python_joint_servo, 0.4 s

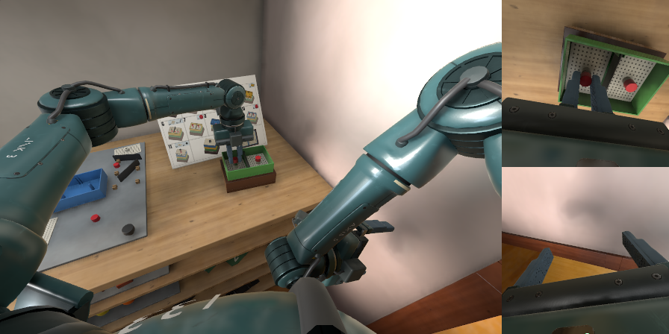R joints 108 -13 -139 118 -92 106 -101, 352 -170 93, 48 -82 -33, 38 -15 91, 110. L joints 91 32 -98 72 94 -84 71, 564 198 90, -1 0 -100, 52 -85 0, 17. Torso joints 353. Base. Camera 110 22 488, 72 19 -67, 26 -97 0
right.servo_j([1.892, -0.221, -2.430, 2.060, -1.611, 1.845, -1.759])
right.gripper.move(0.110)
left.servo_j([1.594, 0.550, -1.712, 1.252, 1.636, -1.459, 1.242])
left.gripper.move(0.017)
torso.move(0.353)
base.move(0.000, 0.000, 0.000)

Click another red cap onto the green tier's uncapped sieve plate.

right.servo_j([1.892, -0.220, -2.431, 2.057, -1.612, 1.844, -1.763])
left.servo_j([1.556, 0.543, -1.717, 1.236, 1.617, -1.427, 1.235])
left.gripper.move(0.000)
